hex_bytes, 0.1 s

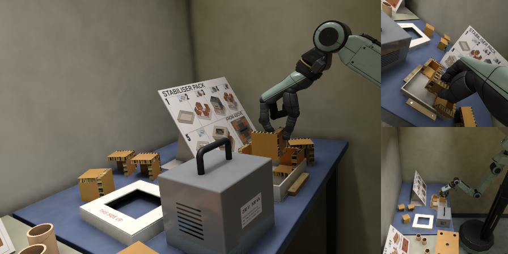R 216 210 761, 0 100 0, -82 0 57, 11, tips 20 41 149, 30 70 150, 8 70 150, -13 50 73. Base. Camera 354, -2 22 98, 99 10 0

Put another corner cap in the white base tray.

8997DE84D7F77EB819FFF800800800800800800800800800800800800800800800
